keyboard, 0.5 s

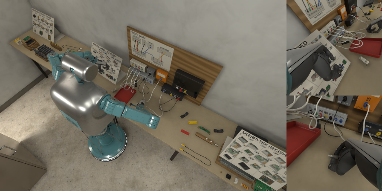R -41 1422 797, -36 89 28, 62 0 78, 3, tips 18 36 106, 18 65 107, 6 44 74. L -372 1234 1071, 11 96 -24, -91 0 -40, 10, tips 17 -29 106, 18 -65 108, 6 -43 74. Base. Camera 1418, 0 84 54, 100 -1 0

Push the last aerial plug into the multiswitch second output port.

R> x3 thumb 2 10 -4 index 2 -9 -3 middle 0 0 -5
